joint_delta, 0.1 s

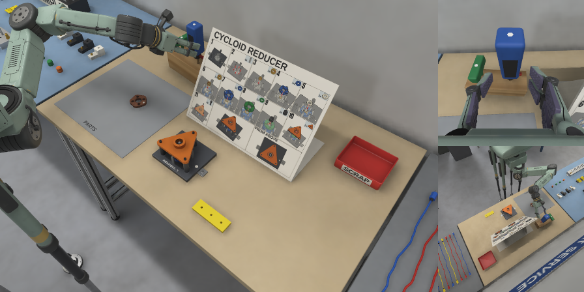R joints -50 106 72 121 -63 -81 105, 790 -102 168, 80 -3 -60, -3 -100 0, 69. Torso joints 586. Base. Camera 127 -839 831, 47 43 -77, 66 -76 -2

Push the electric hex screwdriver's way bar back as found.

R528475551460549531505500 B500500500
